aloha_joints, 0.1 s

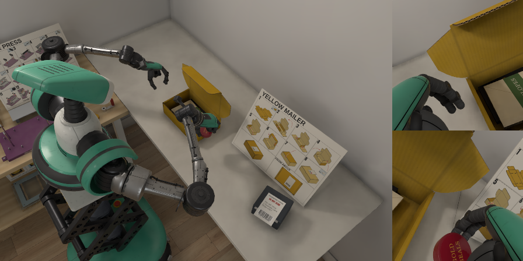R joints 77 55 -68 124 48 -88 70, 497 -157 936, -1 0 -100, 99 -11 -1, 49, tips 16 14 124, 24 78 125, 6 77 125, -10 43 56, -22 42 51. L joints 87 75 -77 127 65 -60 65, 487 184 959, 1 -30 -95, -100 -2 0, 44, tips 15 -17 125, 23 -75 125, 6 -77 125, -10 -40 66, -21 -39 60. Torso joints 222. Base. Camera -55 -827 2061, 37 49 -79, 80 -60 -1
[1.524, 1.302, -1.351, 2.222, 1.139, -1.041, 1.138, 0.46, 0.015, -0.017, 0.125, 0.023, -0.075, 0.125, 0.006, -0.077, 0.125, -0.010, -0.040, 0.066, -0.021, -0.039, 0.060, 1.345, 0.954, -1.184, 2.158, 0.833, -1.539, 1.215, 0.51, 0.016, 0.014, 0.124, 0.024, 0.078, 0.125, 0.006, 0.077, 0.125, -0.010, 0.043, 0.056, -0.022, 0.042, 0.051, 0.222, 0.000, 0.000, 0.000]

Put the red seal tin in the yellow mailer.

[1.516, 1.376, -1.323, 2.131, 1.283, -0.960, 0.968, 0.39, 0.015, -0.019, 0.125, 0.023, -0.074, 0.125, 0.006, -0.073, 0.125, -0.011, -0.040, 0.066, -0.021, -0.039, 0.059, 1.373, 0.789, -1.219, 2.094, 0.784, -1.604, 1.261, 0.35, 0.017, 0.030, 0.122, 0.023, 0.072, 0.124, 0.006, 0.069, 0.122, -0.010, 0.044, 0.056, -0.021, 0.042, 0.051, 0.221, 0.000, 0.000, 0.000]
